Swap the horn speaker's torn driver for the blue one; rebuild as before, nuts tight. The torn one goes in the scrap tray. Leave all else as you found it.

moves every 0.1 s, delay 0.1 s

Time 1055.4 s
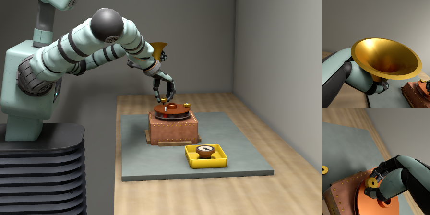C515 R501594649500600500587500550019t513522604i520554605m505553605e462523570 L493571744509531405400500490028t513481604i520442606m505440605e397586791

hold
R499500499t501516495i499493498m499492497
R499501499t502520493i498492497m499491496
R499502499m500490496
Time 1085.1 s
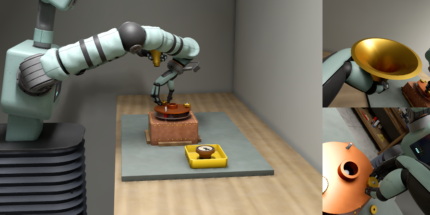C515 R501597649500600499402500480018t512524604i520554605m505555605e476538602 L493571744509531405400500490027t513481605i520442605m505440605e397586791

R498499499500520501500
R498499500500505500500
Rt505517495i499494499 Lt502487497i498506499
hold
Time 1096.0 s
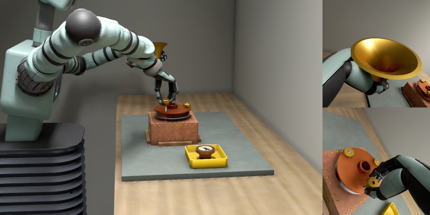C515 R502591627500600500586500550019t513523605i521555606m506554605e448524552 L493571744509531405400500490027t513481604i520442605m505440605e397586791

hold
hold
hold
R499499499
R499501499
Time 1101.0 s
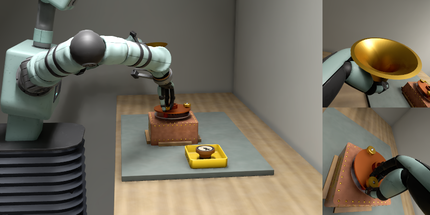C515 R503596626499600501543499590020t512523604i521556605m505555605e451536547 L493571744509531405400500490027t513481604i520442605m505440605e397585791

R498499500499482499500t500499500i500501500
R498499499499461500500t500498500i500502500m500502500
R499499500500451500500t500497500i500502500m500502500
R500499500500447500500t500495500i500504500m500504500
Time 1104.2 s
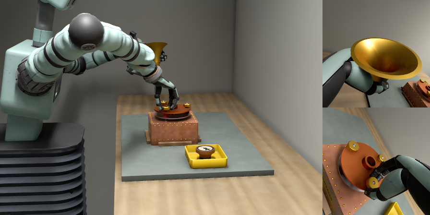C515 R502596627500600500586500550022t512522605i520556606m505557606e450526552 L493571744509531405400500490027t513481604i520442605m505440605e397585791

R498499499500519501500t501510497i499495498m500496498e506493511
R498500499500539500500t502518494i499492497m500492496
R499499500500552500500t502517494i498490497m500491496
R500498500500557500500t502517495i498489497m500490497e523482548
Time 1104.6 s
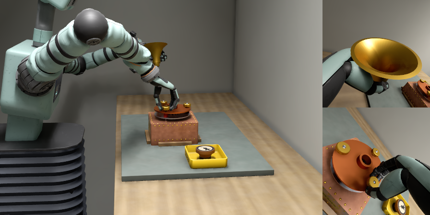C515 R502596627499600500600501502019t512525604i520556605m506556604e455521561 L493571744509531405400500490027t513481604i520442605m505440605e397585791

R500498500500558500500 Lt500488497i500507498m500506499
R500498499499558499500m499491497
R499499499499557500500t503518494
R499499499500557500500
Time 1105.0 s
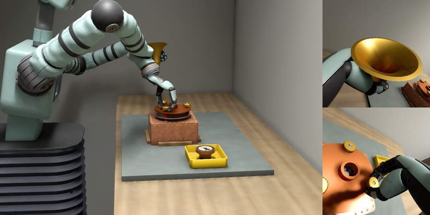C515 R503596627500600501566501425018t512524604i520554605m505555605e463517582 L493572744509531405400500490027t512481604i521442605m505440605e397585791

R499498499500557500500
R498498499500557500500
R498499499500556500500
R499499499500556500500
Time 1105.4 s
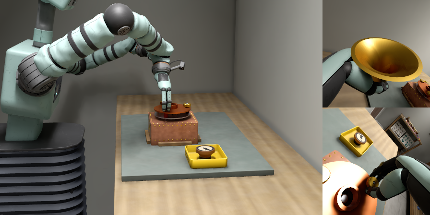C515 R503596627500600501484501401018t513524604i520555605m505555605e469522594 L493572744509531405400500490027t512481604i521442605m505440605e397585791

R499499499500556500500
R498499499500556500500
R498499499500556500500
R499499499500556500500 Lt502487497
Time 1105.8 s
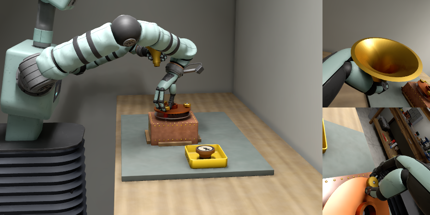C515 R503596627500600500414500449018t513524604i520555605m505555605e473531592 L493571744509531405400500490027t512481604i521442605m505440605e397585791

R498499498500556500500
R498499498501556500500
R498499499501557500500
R498499499500557500500
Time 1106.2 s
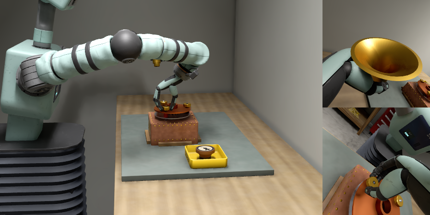C515 R503596627501600500405501533018t513524604i520555605m505555604e472541574 L493571744509531405400500490027t513481604i521442605m505440605e397585791

R498499499500557501500t501518494m500493498
R498499499501557501500
R498499499500557500500
R498499499500557500500e471492469
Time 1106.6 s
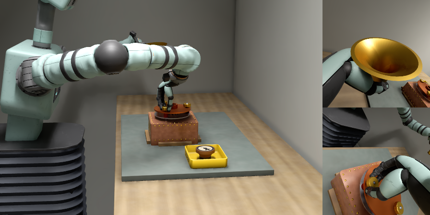C515 R503596626500600499464501593018t512524604i520555605m505555605e462543555 L493571744509531405400500490027t513481604i521442605m505440605e397585791

R499499499501556500500
R499499499501554500500
R499499500501540500500
R499498500501518500500
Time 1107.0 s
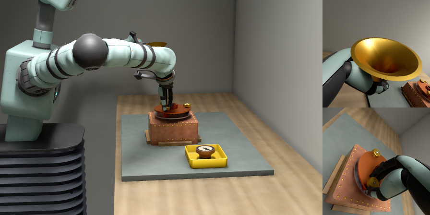C515 R502596627500600500538500593018t512524604i520555605m505555605e452537547 L493571744509531405400501490027t513481604i521442605m505440605e397586791

Lt503487498m500507498
Rt503516495i499492498
hold
R499499500500501499500t501508498i499496499m500496499
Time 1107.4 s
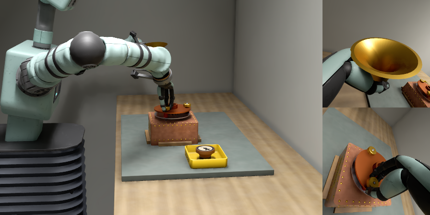C515 R502596627500600501541499591018t512524604i520555605m505555605e451537547 L493571744509531405400500490027t514481605i521442605m506441605e397586791

R499498500t499500500i499500500m500499500
R499498499499489500500t500499500i500501500m500501500
R500499499499469500500t500499500i500502500m500502500
R500499499500454500500t500498500i500502500m500502500 Lt500487497m499506498
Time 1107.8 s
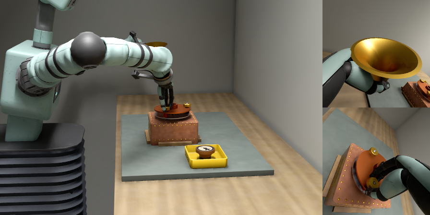C515 R503596627500600500521500598022t512522604i520557606m504556605e454539548 L493571744509531405400500490027t514481605i521442605m506441605e397586791

R499499499500446500500t500498500i500502500m500503500
R499499500500443500500t500496500i500503500m500505500
R499499501500443500500t500497500m500503500
R498499500500443500500
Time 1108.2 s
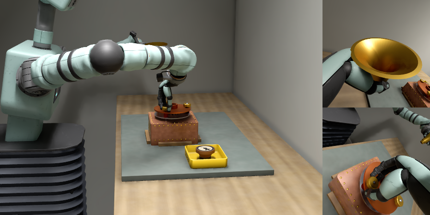C515 R503596627500600501441499581029t512519604i520560606m504561606e466544560 L493571744509531405400500490027t514481605i521442605m505441605e397586791

R498498500499442499500t501499500m501500500e524492548
R499498500499443499500t501499500
R499498500499443499500
R499499500499443499500
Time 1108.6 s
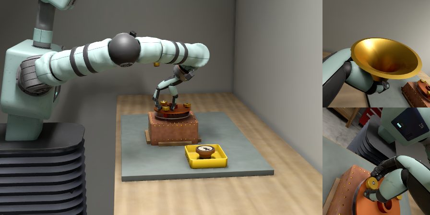C515 R503596627500600502400500507030t512518604i520561606m505561606e473539580 L493572744509531405400500490027t514481605i521442605m505441605e397585791

R499499499499443499500
R499498498499443498500
R499498498499442498500
R499498498498442499500
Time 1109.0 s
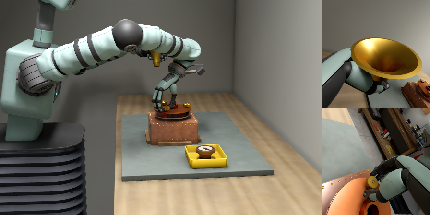C515 R503596627500600502430501428030t512518604i520561606m505561606e472529593 L493572744509531405400500490027t514481605i521442605m505441605e397585791

R499498498499443499500
R499498498500443499500
R498498498500443499500
R498499498500443499500
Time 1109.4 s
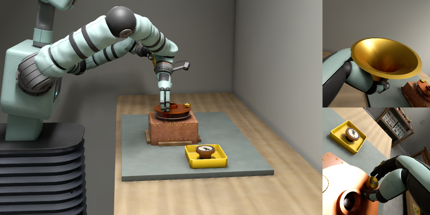C515 R502596627500600500511500401030t512518604i520561606m505561606e467521591 L493572744509531405400500490027t514481605i521442605m505441605e397585791

R499499498500444500500
R499498499500444500500
R499498499500444499500
R499499498501444500500
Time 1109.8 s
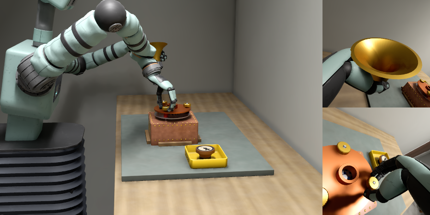C515 R502596627500600500584500445030t512518604i520561606m505561606e461517577 L493571744509531405400500490027t514481605i521442605m505441605e397585791

R499499498501444500500
R499499498501445500500
R499499498501444500500
R500498498501451500500t500504500i500495500m500496500
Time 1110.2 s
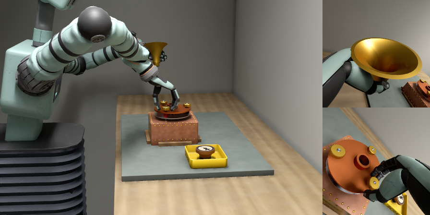C515 R502596627500600499596500529030t512518604i520561606m505561606e452524556 L493571744509531405400500490027t514481605i521442605m505441605e397585791

R501498498501474500500t500505500i500494500m500494500
Ri500494500
Rt500504500m500496499
R499499499500509500500t501504499i499497499 Lt499487497i498506499m500506498
